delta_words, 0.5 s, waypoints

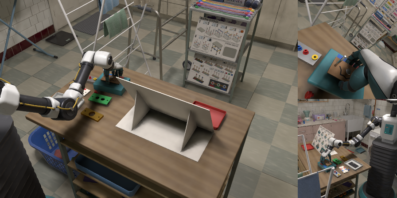R -210 935 1266, -8 100 4, 35 0 94, 57, tips 15 11 124, 21 83 126, 4 84 125, -12 82 122, -27 83 109. Base. Camera 993, 0 65 76, 100 1 0

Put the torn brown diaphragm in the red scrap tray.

R down 2 near 1 tipaway 0 close 23t501516498i500490499m500494500r500496499l500494500 B500500500
